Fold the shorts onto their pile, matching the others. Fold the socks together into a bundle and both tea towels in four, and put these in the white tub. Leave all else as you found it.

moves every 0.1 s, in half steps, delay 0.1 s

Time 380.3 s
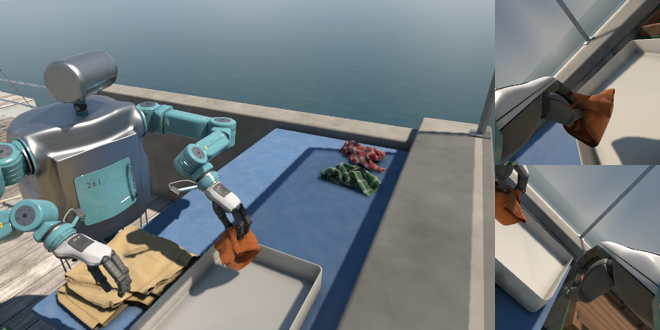C527 R426641391531594486585466460040t515520624i521574625m504574626e320622397 L488648442515598491417518552003t515452623i520434625m504433624e476612531

L529528492
L529530494
L526532495498500499500
L522534496499500498500
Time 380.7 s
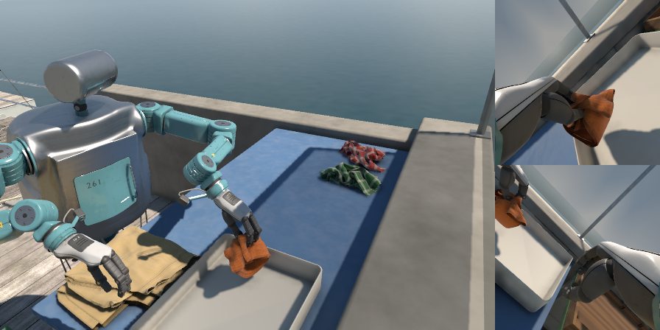C527 R426641391531594486585466460040t515520624i521574625m504574626e320622397 L494653440516598490417519552003t515452623i520434625m504433624e475614531

L515536498499500498500
L511536499i500521493
L508536500
L504536499499500498500m500509497e498512501
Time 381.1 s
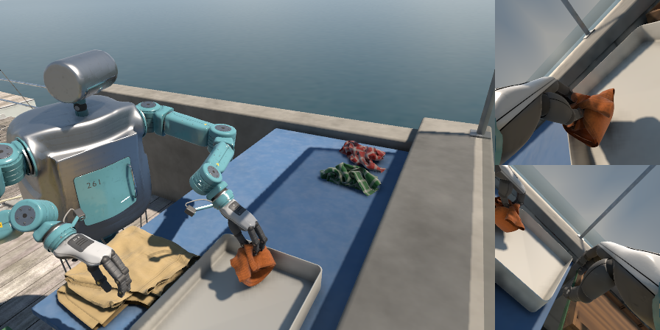C527 R426641391531594486585466460040t515520624i521574625m504574626e320622397 L497661440517598489417520552003t515452623i521434625m504433624e475619532

L498538501
L490540505i499521492
L485540508499500502500t504471483
L484538510501500502500
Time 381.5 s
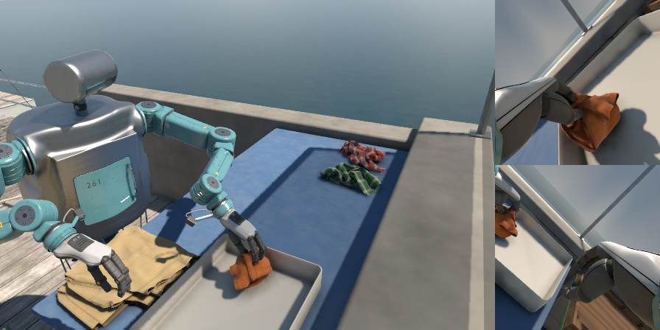C527 R426641391531594486585466460040t515520624i521574625m504574626e320621397 L496670441517598489417521552003t516452623i521434625m504433624e474623533

L482534511503500505500
L478532512505500506500
L480528513504500507500
L483526509504500507500
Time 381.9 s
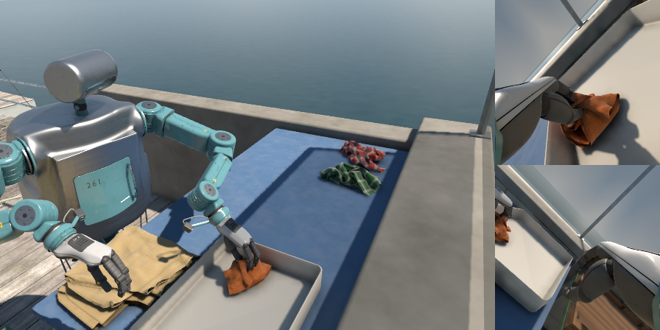C527 R426641391531594486585466460040t515520624i521574625m504574626e320621397 L491677443514599491416516552003t515452623i521434625m504433624e474627534

L485522508506500508500
L488516505506500508500
L493512504
L494510505503500505500e502496499
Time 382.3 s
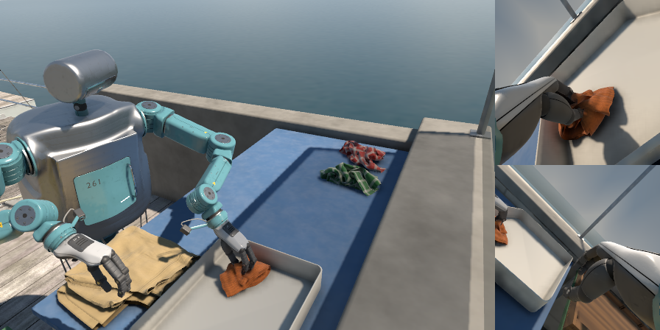C527 R426641391531594486585466460040t515520624i521574625m504574626e320621397 L489681445509599494416511553003t515452623i521434625m504433624e473628534

hold
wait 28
Lt503476487i499518494m500507498
Lt501498497i499505498m500499500
Lt500525502i500491500m500490501
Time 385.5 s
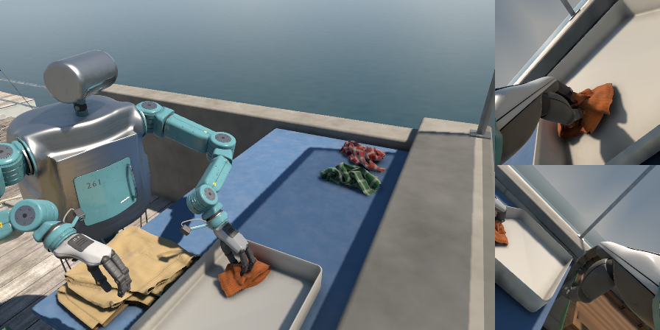C527 R426641391531594486585466460040t515520624i521574625m504574626e320622397 L488682445507600495415509553003t515452623i521434625m504433624e474627533

Lt500532502i500486501m500487501
Lt500535501i500484501m500486501
Lt500518500i500487501m500490501
Lt500506500i500492500m500493501
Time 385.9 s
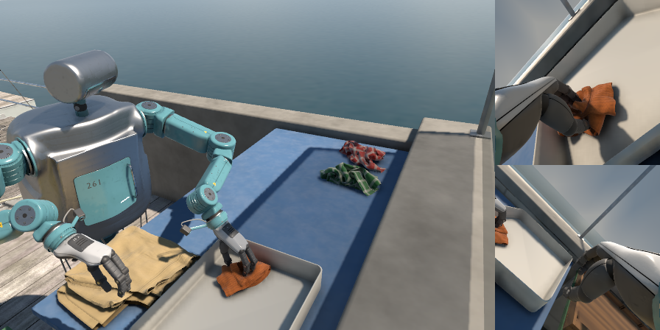C527 R426641391531594486585466460040t515520624i521574625m504574626e320622397 L488682445507600495415509553049t515485624i521420625m504420625e474628533

Li500497499
Lt500499500i500503500
Lt500497500i500499500m500498500
Lt500493499i500502500m500502499
Lt500489499i500504500m500504499
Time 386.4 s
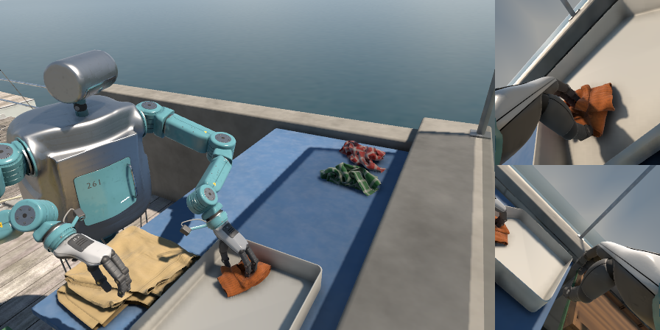C527 R426641391531594486585466460040t515520624i521574625m504574626e320622397 L488682445507600495415509553055t515486624i521417625m504416626e474627533

Lt501487498i500508499m500505499
Lt501491499i500506500m500504500
Lt500496500m500504500
Lt500501500
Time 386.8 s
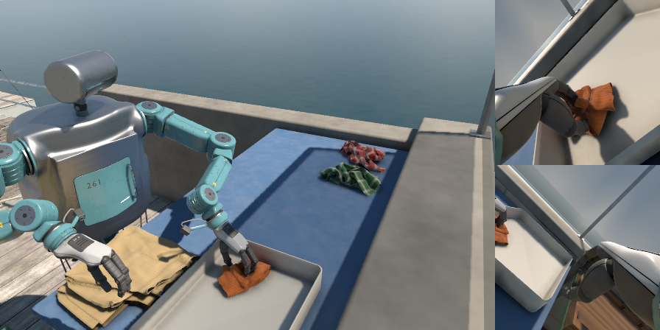C527 R426641391531594486585466460040t515520624i521574625m504574626e320622397 L488682445507600495415509553036t516473623i521423625m504421625e474627533

Lt499502501m500503501
hold
Lt500502501
Lt500501500m500502500
L500498500
L500492500
L500482500
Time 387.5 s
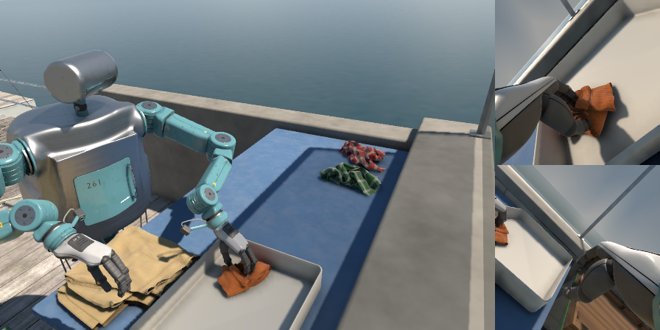C527 R426641391531594486585466460040t515520624i521574625m504574626e320622397 L488681445507600495415509553037t515476624i521423625m504424625e474627533

L500474500
L500466500499500498500
L500458500t500507501m500499500
L499452502499502498500t500511501i500496500m500495500
